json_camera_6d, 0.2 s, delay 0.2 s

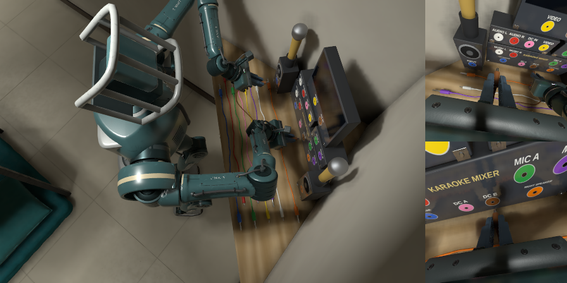R 327 -13 1204, 79 14 60, 11 93 -36, 10. L 183 -231 1124, 79 14 59, 10 93 -35, 10. Base. Camera 1981, -5 -35 -94
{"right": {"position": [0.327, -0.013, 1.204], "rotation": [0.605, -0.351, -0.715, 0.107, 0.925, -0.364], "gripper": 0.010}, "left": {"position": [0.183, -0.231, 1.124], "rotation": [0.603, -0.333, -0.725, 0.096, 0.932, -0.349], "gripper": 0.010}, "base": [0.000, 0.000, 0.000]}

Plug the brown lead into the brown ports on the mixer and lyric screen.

{"right": {"position": [0.335, -0.017, 1.202], "rotation": [0.605, -0.351, -0.715, 0.106, 0.925, -0.364], "gripper": 0.000}, "left": {"position": [0.183, -0.231, 1.124], "rotation": [0.603, -0.333, -0.725, 0.096, 0.932, -0.349], "gripper": 0.000}, "base": [0.000, 0.000, 0.000]}
